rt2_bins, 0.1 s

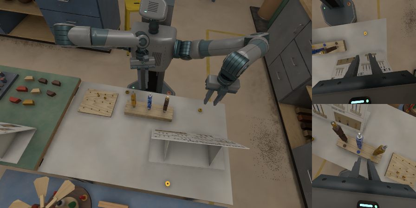R 420 5 987, 38 11 -92, 28 -96 0, 25. L 524 359 1085, 0 0 -100, -1 100 0, 36. Base. Camera 998 110 1756, -52 -2 -85, -15 99 7

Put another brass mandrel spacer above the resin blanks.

0 128 112 123 129 127 143 205 128 128 128 128 128 128 183 128 128 128
